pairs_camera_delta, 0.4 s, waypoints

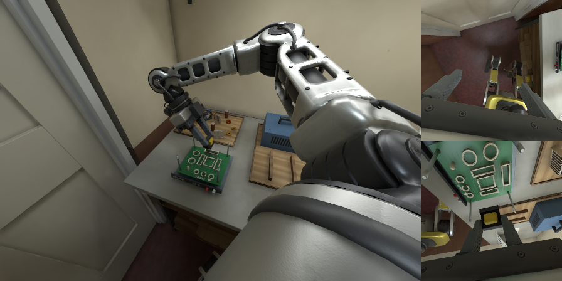R -13 -9 461, 55 74 38, 35 -62 70, 35. L -305 84 29, 0 75 67, 74 -45 50, 110. Base. Head -42 42. Camera 448, 0 -75 -67

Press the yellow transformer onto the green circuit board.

R: position x=+1 y=+15 z=+16 rotation rx=-0.1 ry=-0.1 rz=+0.0 grip=-35 | L: position x=+0 y=+0 z=+0
